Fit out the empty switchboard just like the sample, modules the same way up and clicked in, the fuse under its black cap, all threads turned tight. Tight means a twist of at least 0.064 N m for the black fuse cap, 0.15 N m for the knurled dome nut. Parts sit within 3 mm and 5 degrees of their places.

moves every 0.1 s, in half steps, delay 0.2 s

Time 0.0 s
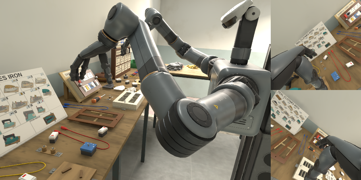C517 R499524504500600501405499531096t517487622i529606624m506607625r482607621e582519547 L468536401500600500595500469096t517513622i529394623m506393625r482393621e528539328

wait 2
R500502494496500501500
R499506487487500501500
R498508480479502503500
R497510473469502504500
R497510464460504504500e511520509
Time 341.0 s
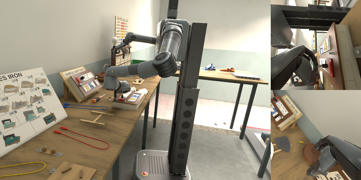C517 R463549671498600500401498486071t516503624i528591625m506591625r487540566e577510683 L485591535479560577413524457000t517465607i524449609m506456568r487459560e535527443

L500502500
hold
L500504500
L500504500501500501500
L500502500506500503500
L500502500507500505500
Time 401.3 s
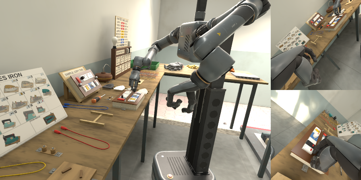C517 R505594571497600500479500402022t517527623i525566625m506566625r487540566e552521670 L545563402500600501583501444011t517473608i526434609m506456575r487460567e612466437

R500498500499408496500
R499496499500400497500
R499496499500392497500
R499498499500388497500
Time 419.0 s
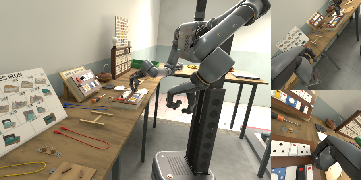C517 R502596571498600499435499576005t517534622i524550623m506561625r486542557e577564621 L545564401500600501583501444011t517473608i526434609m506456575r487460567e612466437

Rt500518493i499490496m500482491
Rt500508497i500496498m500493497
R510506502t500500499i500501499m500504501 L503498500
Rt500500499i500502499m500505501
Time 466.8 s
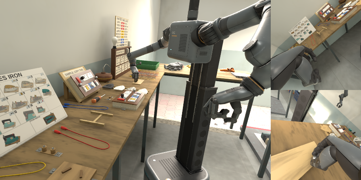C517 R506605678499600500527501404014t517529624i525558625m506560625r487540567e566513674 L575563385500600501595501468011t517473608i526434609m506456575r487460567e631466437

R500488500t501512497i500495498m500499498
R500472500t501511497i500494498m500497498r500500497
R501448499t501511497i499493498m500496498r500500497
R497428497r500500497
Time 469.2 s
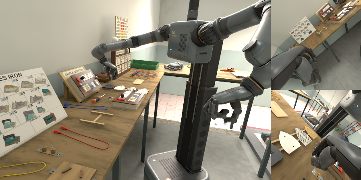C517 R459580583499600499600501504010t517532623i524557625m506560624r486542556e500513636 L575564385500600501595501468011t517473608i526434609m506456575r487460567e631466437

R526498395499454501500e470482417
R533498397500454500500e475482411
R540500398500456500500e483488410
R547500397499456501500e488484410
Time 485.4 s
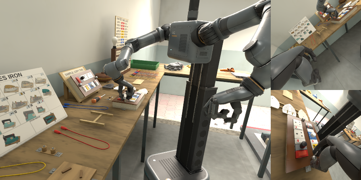C517 R490595517499600498579502561022t517527623i525566625m506566624r487540566e497518578 L575564385500600501595501468011t517473608i526434609m506456575r487460567e631466437

hold
hold
R501502501500504500500t500501500i500496500m500497500
R503502500501506499500t500504501i499494500m500495500
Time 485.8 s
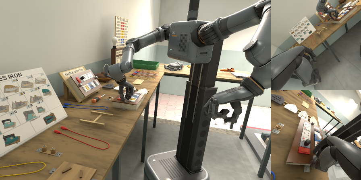C517 R489595517499600498564502577022t517527623i525566625m506566624r487540566e498517575 L575563385500600501595501468011t517473608i526434609m506456575r487460567e631466437

R500500500501506499500
R500500500500506500500t500499500i499494500m500495500
R501500501500508500500i499494500m500495500
R501500501500508500500i499494499m500495500e497494503
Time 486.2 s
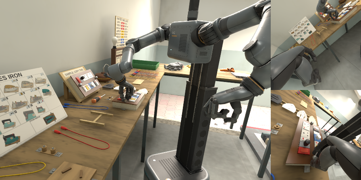C517 R490596517500600499566501575016t517528624i525561625m506562625r487540566e498518575 L575563385500600501595501468011t517473608i526434609m506456575r487460567e631466437

R500500500500506500500i500499499m500495500
R499500499500512500500t500506499i500496499m500498499
R499500499499538501500t501517496i499491497m500494496r500500498
R499500499499566501500t503526492i499485495m500489494r500500497
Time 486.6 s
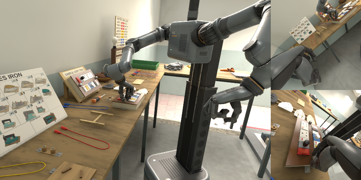C517 R490596517500600499570501571014t517526623i524557625m506558625r487540566e498517575 L575563385500600501595501468011t517473608i526434609m506456575r487460567e631466437

R500500500500592500500t503527490i499484493m500486493
R500500500500608500500t504527490i499483493m500485493r500500497e485512581
R499500499500612500500m500486493r500500497
R499498499499614501500
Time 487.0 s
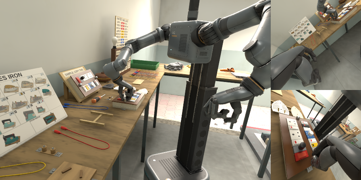C517 R490596517499600499595501532010t516530623i524556625m506558624r487540564e496520583 L575563385500600501595501468011t517473608i526434609m506456575r487460567e631466437

R497500500499616501500r500500497e505508615
R496500501497614500500
R496500501499604501500
R494500503499596501500r500501498
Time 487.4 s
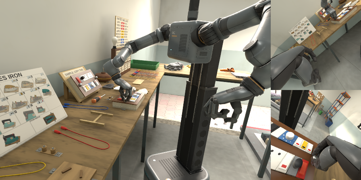C517 R490596516499600500586501448009t516530623i524556625m506557624r487540561e495522606 L575563385500600501595501468011t517473608i526434609m506456575r487460567e631466437

R494500503499592501500
R494500503500590500500
R496500504499588501500t505526490r500501499 L497500503
R496500504500596503500e574588527
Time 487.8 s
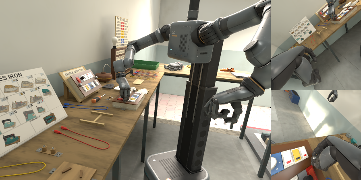C517 R490595516499600499528500404009t516531623i524556625m506557624r487541558e499523623 L576564385500600501595501468011t517473608i526434609m506456575r487460567e631466437

R496500504501604501500 L499498501
R496500504501610501500
R497500506501614501500
R497500506501616501500
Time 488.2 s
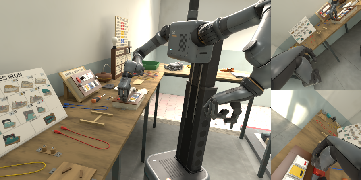C517 R490595516500600499457499410009t516531623i524556625m506557624r487542557e513540628 L575564385500600501595501468011t517473608i526434609m506456575r487460567e631466437

R497500506503614503500e560558409
R498498507503604503500
R500498506501588501500 L501498501
R501498504503554500500m500488494r500501499
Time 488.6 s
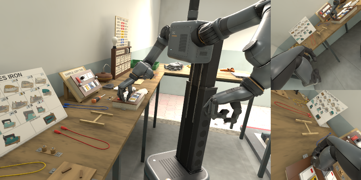C517 R489595516500600498404500474009t517530623i524556625m506557624r487542557e529557613 L575564385500600501595501468011t517473608i526434609m506456575r487460567e631466437

R501498504503520500500
L501498504
hold
Rt503523492i499485494m500490495
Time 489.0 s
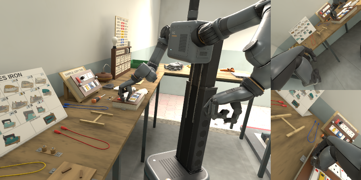C517 R489596517499600499401499517009t517530623i524556625m506557624r486543557e535560600 L575564385500600501595501468011t517473608i526434609m506456575r487460567e631466437

R501498504500496500500t501510497i499494498m500496498
R501496504500492500500t500499500i500501500m500501500
R501494504500488500500t500499500i500501500
R500492503500484500500t500499500i500501500m500502500
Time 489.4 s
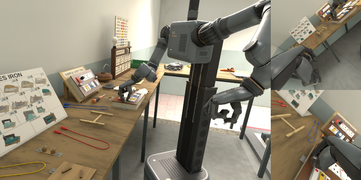C517 R489596517499600499401499517010t517530623i524556625m506557624r486543556e535560601 L575564385500600501595501468011t517473608i526434609m506456575r487460567e631466437

R501492501500464500500t500499500i500501500m500502500e479490539
R500496500500436500500t500497499i500504499m500505500r500500501e465480565
R500500500500410500500t500496500i501509499m500507500r500499505
R503498500499392499500t500497500i501509499e447450593
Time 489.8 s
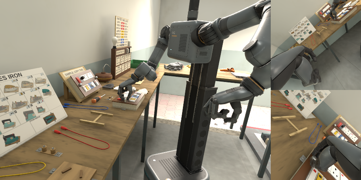C517 R489594517498600499400498501015t517527624i525560626m506559624r486543556e533559605 L575564385500600501595501468011t517473608i526434609m506456575r487460567e631466437

R503498500499386499500t500500501i500505500r500499505
R503498500499384499500t500503500i500500499r500499505
R503498500499388499500i500498500r500499505e417406543
R503498500499396499500r500499504
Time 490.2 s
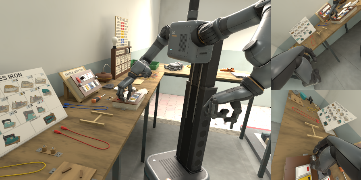C517 R489594517498600499427498432026t517524624i525568625m506566624r487542561e522549623 L575563385500600501595501468011t517473608i526434609m506456575r487460567e631466437

R500498500499402499500
R499498501499408499500
R499496501499410499500
R499496501500408497500
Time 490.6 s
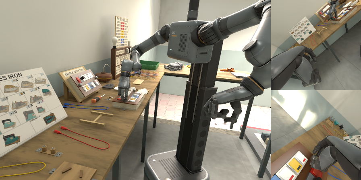C517 R490594516498600499498499400023t517527623i525566625m506566624r487541566e504529627 L575563385500600501595501468011t517473608i526434609m506456575r487460567e631466437

R501496499500406497500
R503496497500400497500
R503496500500392497500
R501496499499386499500
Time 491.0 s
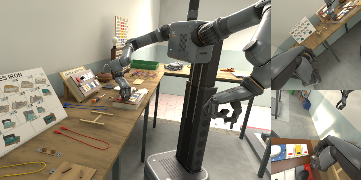C517 R489594517498600499562501421023t517527623i525566625m506566624r487540566e495519615 L575563385500600501595501468011t517473608i526434609m506456575r487460567e631466437

R501498499500384500500
R501498499503384500500e507486390
R501498499503384500500
R500500500500392500500
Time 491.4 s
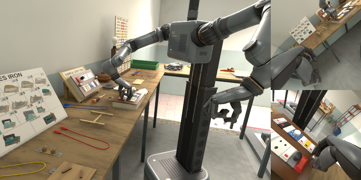C517 R489594517498600498600502494022t517527623i525566625m506566624r487540566e494519594 L575563385500600501595501468011t517473608i526434609m506456575r487460567e631466437

R500506500500408500500e512486440
R499506501503434500500
R499502501501468501500
hold
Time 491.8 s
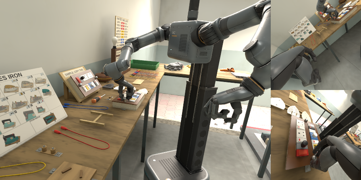C517 R490595517499600498574502567022t517527623i525566625m506566624r487540566e497516577 L575564385500600501595501468011t517473608i526434609m506456575r487460567e631466437

R501500501500500500500
hold
R500502500500502500500t500504500i500495500m500495500
R500502500501504499500
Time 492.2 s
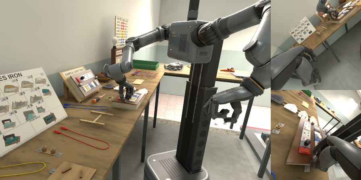C517 R490595517499600498564502577022t517527623i525566625m506566624r487540566e497515575 L575563385500600501595501468011t517473608i526434609m506456575r487460567e631466437

R501502501501506499500t500504500i500495500m500495500
R501502501500506500500t500499500i500495500m500495500
R501500501500506500500i500495500m500495500
R501500501500508500500i500495500m500495500
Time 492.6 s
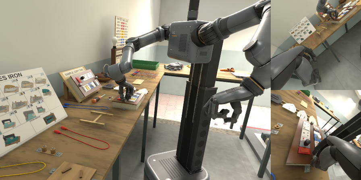C517 R490596517500600499566501575016t517529624i525562625m506561624r487540566e497516574 L575564385500600501595501468011t517473608i526434609m506456575r487460567e631466437

R500500500500508500500i499494500m500500499
R499500499500506500500t500508499i500497499m500497499
R499500499500522500500t501519495i499493497m500493496r500500498
R501500499500552500500t503527490i499489494m500488494r500500497
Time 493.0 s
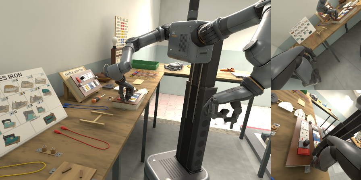C517 R490596517500600499570501571014t517527624i524557625m506558625r487540566e497516575 L575563385500600501595501468011t517473608i526434609m506456575r487460567e631466437

R501500499500580500500t502520493i499491496m500490495
R501500499499600501500r500500497e484508574
R501498501499610501500t502518494i499490496r500500497
R500498500500612500500t502520493i499489496m500489495
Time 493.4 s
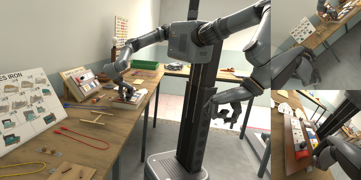C517 R490596517499600500591501541010t517531623i524557624m506558624r487541564e496518581 L575564385500600501595501468011t517473608i526434609m506456575r487460567e631466437

R499498499500614500500t503523491i499488495m500487494r500500497e498506610
R497498500499614501500t503526490i499487494m500486493
R497498500499608501500i499486494r500501497
R497500500499600501500
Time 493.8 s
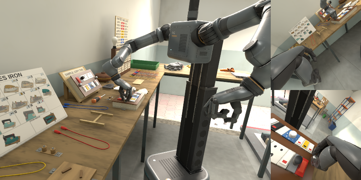C517 R490596516499600500591501457010t517531623i524557624m506558624r487541561e494520602 L575564385500600501595501468011t517473608i526434609m506456575r487460567e631466437

R499500501499592501500r500501498e528516572
R499498501499588501500e541540563
R497498503500588503500 L499500501
R497498503500590503500r500501499e565578532
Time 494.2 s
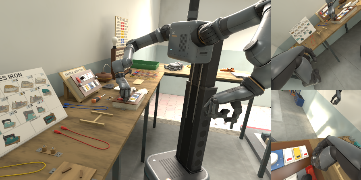C517 R490596516500600500535500406010t517531623i524557624m506558624r487542558e498521621 L576563385500600501595501468011t517473608i526434609m506456575r487460567e631466437

R499498501500598503500
R497498503500608503500
R497498503501612504500
R497498503503614503500 L500500500
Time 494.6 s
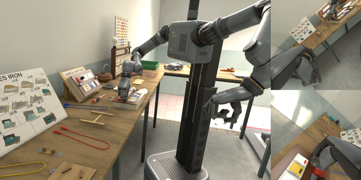C517 R490595516501600499466499406010t517531623i524557624m506558624r486542557e511538628 L575563385500600501595501468011t517473608i526434609m506456575r487460567e631466437

R497498506503616503500e563564415
R497498506503610503500
R498498504503596503500
R500498506503570500500
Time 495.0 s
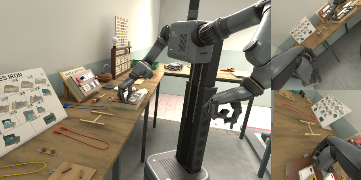C517 R489596516500600498407500465010t517531623i524557624m506558624r486543557e528556615 L575564385500600501595501468011t517473608i526434609m506456575r487460567e631466437

R501498504503534500500
R501498504501510501500 L501498504
hold
hold
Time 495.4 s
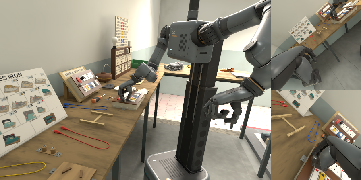C517 R489596516499600499401500517009t517531623i524557624m506557624r486543557e536560600 L575564385500600501595501468011t517473608i526434609m506456575r487460567e631466437

R500496503500494500500t502516495i499492497m500492496 L501498501
R500494503500490500500t500503499i500499499m500499499
R501492504500488500500t500499500i500501500m500501500
R500490503500482500500t500499500i500501500m500501500e485494522
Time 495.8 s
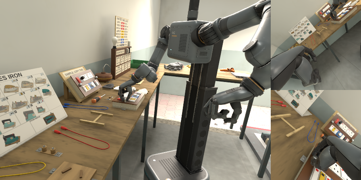C517 R489596516499600499401499517010t517531623i524557624m506557624r486543557e536560600 L575564385500600501595501468011t517473608i526434609m506456575r487460567e631466437

R500492503500456500500t499499500i500501500m500502500e474486546
R501496501500428500500t499499500i500502500m500503500e466478572
R503498500500406500500t499497500i501506500m500507500r500499503
R501500499500390500500i501507500r500498506
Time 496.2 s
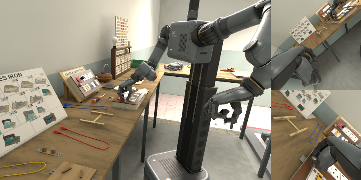C517 R488594517498600499400498499015t517527624i525559625m506559624r486543557e533559606 L575564385500600501595501468011t517473608i526434609m506456575r487460567e631466437

R503500497500382500500t500499500r500497507e430430583
R504498499500384500500t500502500i500502500r500499506
R503496500499390499500r500500504
R504498502500394497500r500500503
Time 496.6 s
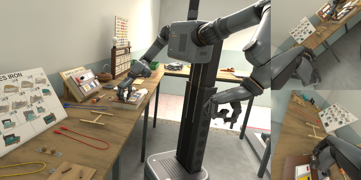C517 R489594517498600499430498429024t517525624i525566625m506565624r487541562e521549624 L575563385500600501595501468011t517473608i526434609m506456575r487460567e631466437

R501498501499402499500r500500502
R499498501499408499500
R500498500500410497500
R501496501500408497500
